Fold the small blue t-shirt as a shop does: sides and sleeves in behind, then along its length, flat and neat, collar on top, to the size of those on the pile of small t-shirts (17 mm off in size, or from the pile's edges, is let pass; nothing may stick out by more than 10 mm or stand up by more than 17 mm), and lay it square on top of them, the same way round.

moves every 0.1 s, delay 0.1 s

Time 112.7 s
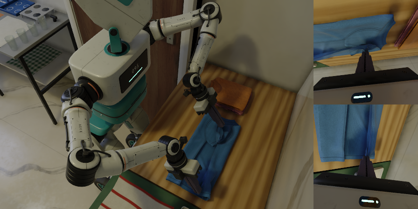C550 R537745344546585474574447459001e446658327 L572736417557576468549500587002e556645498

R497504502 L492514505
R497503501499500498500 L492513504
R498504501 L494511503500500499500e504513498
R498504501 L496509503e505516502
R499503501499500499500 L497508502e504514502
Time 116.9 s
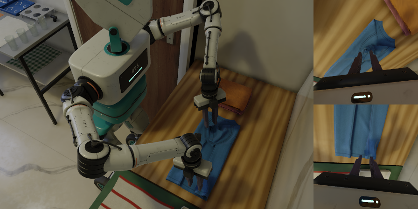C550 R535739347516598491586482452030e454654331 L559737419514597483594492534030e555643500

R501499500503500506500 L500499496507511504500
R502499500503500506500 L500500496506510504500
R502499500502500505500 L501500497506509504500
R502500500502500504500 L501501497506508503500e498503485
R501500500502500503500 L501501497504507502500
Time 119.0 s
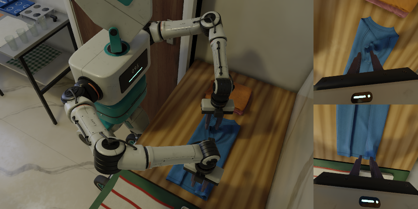C550 R537740346500600500587500451030e464657336 L560739416500600500600500496034e556650488

R502507499 L501507503500507500500
R502508499 L500507503500506500500
R502509499 L500508503500504500500
R501510499 L500509502500503500500e501502501
R500511499 L500509502500503500500e500500499
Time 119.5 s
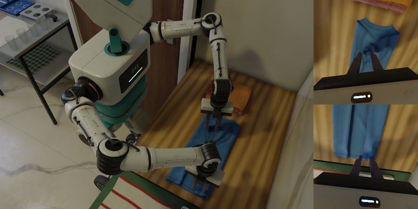C550 R539744346500600500587500451030e466660336 L560743418500600500599500484034e557652490

R500511500 L500509501e501504499
R501509500 L500507500500501500500e501504499
R501506499 L501505500
R500504499
L500501500
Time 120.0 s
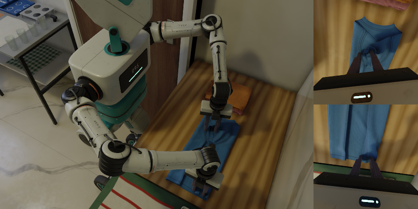C550 R539749346500600500587500451030e467662337 L560747419500600500598500481034e557654489

hold
R500500500500500501492 L500500500500500500491
hold
R500500501
hold
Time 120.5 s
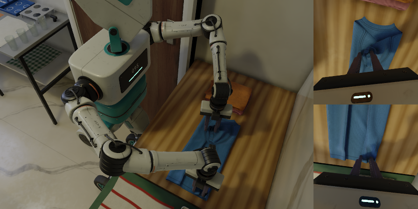C550 R539750345500600500587500451021e467662337 L560747419500600500598500481025e557654489

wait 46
R500500500500500500492 L500500500500500500490
hold
hold
hold
hold
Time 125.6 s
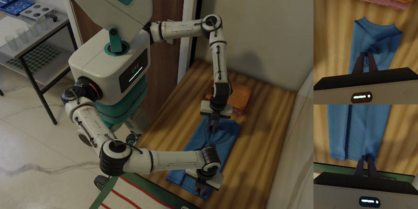C550 R539750346500600500587500451014e467662337 L560747419500600500598500481015e557654489

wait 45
R500500500500500500493 L500500500500500500492
R500500500500500500493 L500500500500500500492
R500500500500500500493 L500500500500500500492
hold
R500500500500500500495
hold
hold
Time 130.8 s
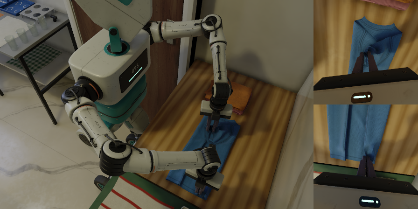C550 R539750346500600500587500451003e467662337 L560747419500600500598500481015e557654489

hold
L500500500500500500495
hold
hold
hold
hold
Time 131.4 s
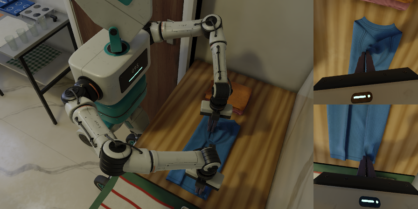C550 R539750346500600500587500451003e467662337 L560747419500600500598500481003e557654489

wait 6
R499500500 L499500500
R498500501 L499500501
R497499501499500499500 L498500501500500499500
R497499501 L498500501500499499500
R496499502499500498500 L497500501499499498500
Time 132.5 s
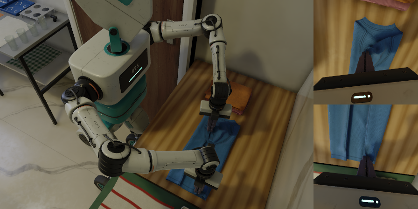C550 R538749346500600499587499451003e466662336 L560747419501600500598499481003e557654489

R496499503499500497500 L497500502499499497500
R496499502499500497500 L497500502499498496500
R496499502498500497500e492493497 L497500502498498495500
R496500502498500496500e492492497 L497500502498497494500
R495499502497500495500 L498500502498497494500
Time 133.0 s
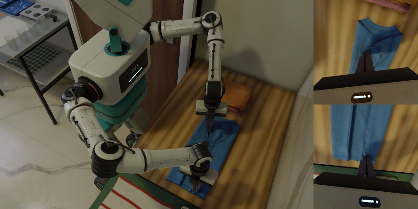C550 R536749347506600496587493452003e462659334 L558747420508600497598491484003e557651491

R495500502497500494500 L497501501498497493500
R496500502497500493500 L497501502498496492500
R496500502496500493500 L497500502497496491500
R496500502496500494500 L497501502497496491500e494489493
R497500502497500495500 L498501501498497493500
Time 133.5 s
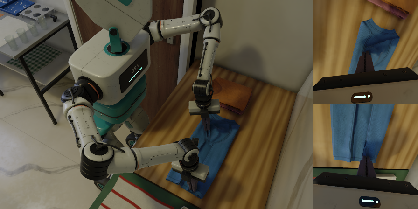C550 R533749348518598489586479453003e456656332 L557747421524597493597476492003e555647490

R499500502499500496500 L499501500499498495500
R499501501499500498500 L499500500
L499500501500499499500
R500500500
hold
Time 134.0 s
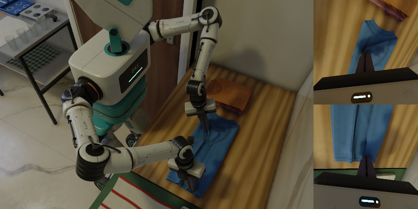C550 R533749349522597487585474453003e453656331 L556748421530595493595470496003e553644487

R500500500500500500517 L500500500500500500514
hold
R500500500
hold
R500499500501500500500
hold
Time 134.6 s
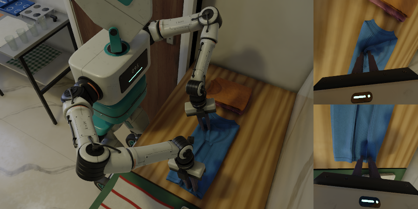C550 R533749349522597487585474453020e453656331 L556748421530595493595470496017e553644487

hold
R500499500 L499500500500500502500
R500498500 L498500500500500504500
R500496500 L498500500501499505500
R500495500 L497501500502499506500
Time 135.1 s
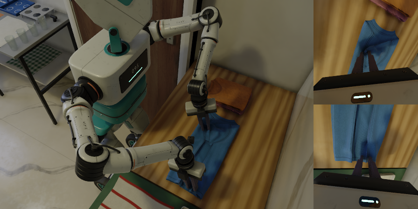C550 R533748349522597488585475453020e453656330 L556748421527596493596472496017e554645488

R500495500 L496501500502499507500
R500495500501500501500 L495501501501499508500
R500494500 L495501501501499508500
R500493500501500502500 L495501500502500508500
R500493500501500503500 L495501500502500508500
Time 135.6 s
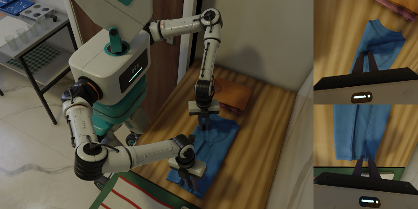C550 R532745349521597489585476453020e452655330 L553748421513599496599487497017e555648490

R501494500501500503500 L495501500501499508500
R501495499502500503500 L495501500501499507500
R502495498502500503500 L494501500501500506500
R502496498502500503500 L494500500501500506500e501502500
R502497499502500504496 L494500500501499506500
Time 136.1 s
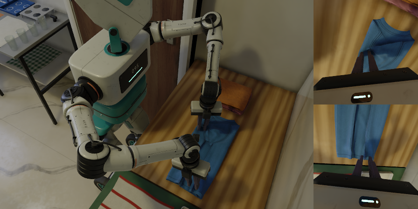C550 R533742348516598492586482452020e454654331 L550749421499600499600501497017e557652491

R502498499502500504500 L494501500501499505500
R503498499502500504492 L493501501501500505500
R503498498502500504500 L494500501500500504500
R503499498502500504500 L495500500500500503500
R502500498502500504500 L496500500500500502500
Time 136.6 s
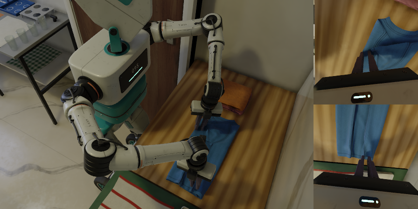C550 R535741348508600496587491452012e458654333 L547749422490599500599510498017e557654491

R503501498502500504500 L497500500500500502500
R503502498502500503500 L498497500
R503502499502500503500 L498494500
R502503498502500503500 L497491499500499499500
R503504499501500503500 L497489499500498499500
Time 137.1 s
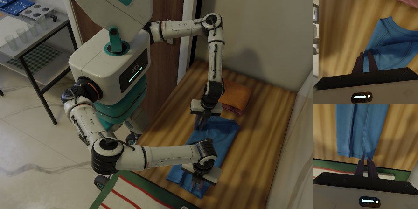C550 R536741347501600501587499451012e463656335 L545747422488599500599512498017e558654491

R503505498501500503500 L497487498500497499500
R503506499501500503500 L497486497501496499500
R502507499501500503500 L497486495501495498500
R501508498501500502500 L498486494500494497500e494486495
R501508499501500501500 L498486494500492497500
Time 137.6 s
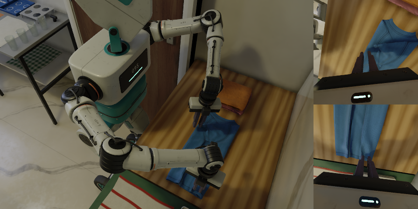C550 R537745346495600503587506452012e468659338 L544740420491600500599509506017e556649491

R501507499 L498486493500491497500
R501506500 L499486492501491496500
R500505500500500500500 L499488491501490496500
R500505500 L499490492500491497500
L499493495500494498500
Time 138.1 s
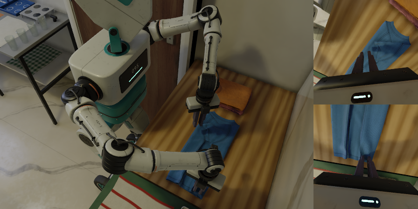C550 R538748346494600504587507452012e469662338 L543732416498600500597502524017e553643487

R500502500
L500499499500499499500
hold
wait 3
R500501500
R500502500
